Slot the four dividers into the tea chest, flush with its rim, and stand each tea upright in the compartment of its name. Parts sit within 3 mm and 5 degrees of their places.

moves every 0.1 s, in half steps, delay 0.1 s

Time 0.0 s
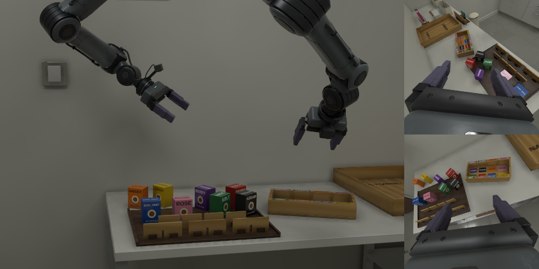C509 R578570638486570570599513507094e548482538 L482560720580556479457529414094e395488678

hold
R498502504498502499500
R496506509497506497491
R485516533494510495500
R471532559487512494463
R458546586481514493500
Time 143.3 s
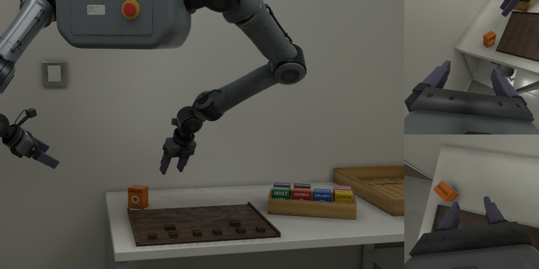C509 R471609718469585543581500558056e562516663 L380593692560556558551529419094e372520596

R415508503500464500500
R426510503500462500500
R440514501500462500500
R452516500500464500500
R466516498500464500500
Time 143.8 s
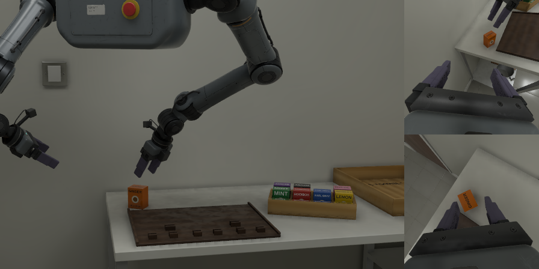C509 R450612719456585530556499583059e546517675 L380593693560556558551530419094e372520596

R477516498500466500500
R487516499500474500500
R495516497500484500500
R498512499
R500508500500498500500
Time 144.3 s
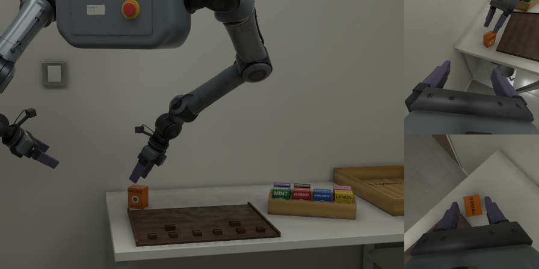C509 R445617718451585519534499594059e538516679 L380593692560556558551529419094e372520596

hold
hold
hold
R501520498497500501500
R503540499497500501494
R501542498
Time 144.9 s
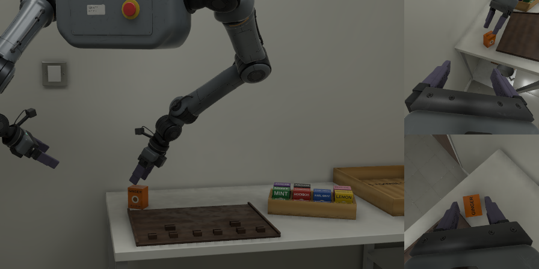C509 R446620718450585518534500594059e536519679 L380593693560556558551529419094e372520596

R500532500
R500516500
hold
hold
R500500500500500500488
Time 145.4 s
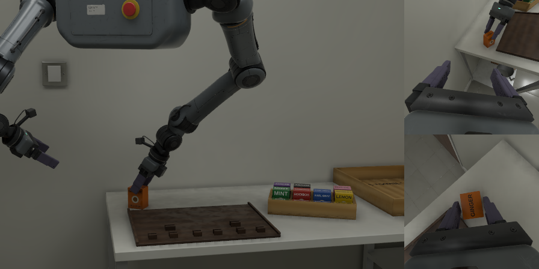C509 R446626718450585518534500594053e534521678 L380593692560556558551529419094e372520596

hold
hold
hold
R502480501500506500500
R504458502500512500500
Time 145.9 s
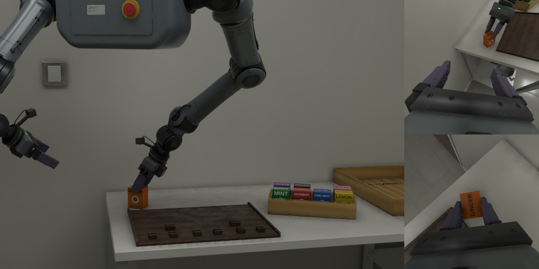C509 R446624718450585519536500593043e535520678 L380593692560556558551529419094e372520596

R507448503500524500500
R513446506500534500500
R518448504500536500500
R524452505500536500500
R532456506500538500500
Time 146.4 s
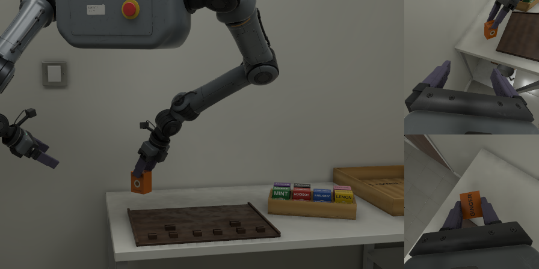C509 R450610719458585532561500579043e545518675 L380593692560556558551529419094e372520596

R540462505500538500500
R547468504500538500500
R553470505500538500500
R560474503500538500500
R567480502500538500500
